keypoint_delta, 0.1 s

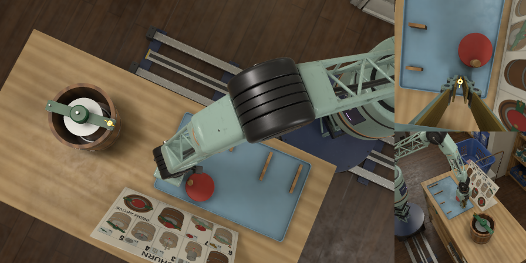R -59 1475 87, 0 100 0, -39 0 -92, 15. Base. Camera 1506, 1 99 14, 100 -1 0

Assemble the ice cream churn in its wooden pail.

R500493500494500487506500513 B500500500
